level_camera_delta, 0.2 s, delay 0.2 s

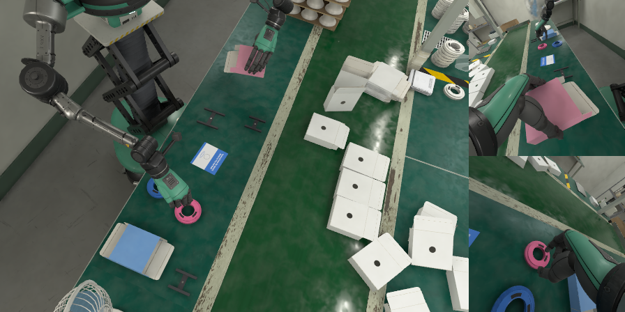R -112 969 408, 0 100 0, 75 0 -66, 23, tips 15 21 124, 15 73 125, 6 43 74, -10 40 66, -21 40 60. L 118 883 956, -34 94 1, 20 6 98, 96, tips 15 17 121, 22 -109 123, 4 -109 124, -13 -108 121, -28 -106 101. Base. Camera 1039, 5 86 50, 100 -6 0

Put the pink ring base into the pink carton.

R497550499500501500499t500500500i499500500m500500500r500500500l500500500 L500500500t499490503i500504501m500505501r500503501l500500501 B500500500
